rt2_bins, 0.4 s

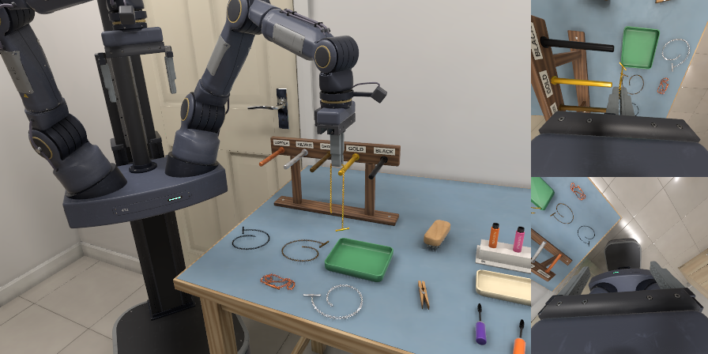R 377 18 397, 0 0 -100, 0 -100 0, 110. L 528 386 213, 0 0 -100, 62 -78 0, 2. Camera 1225 -45 512, -87 32 -37, 38 92 -8

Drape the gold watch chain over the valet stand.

0 128 128 128 128 128 128 0 109 152 121 128 128 128 254
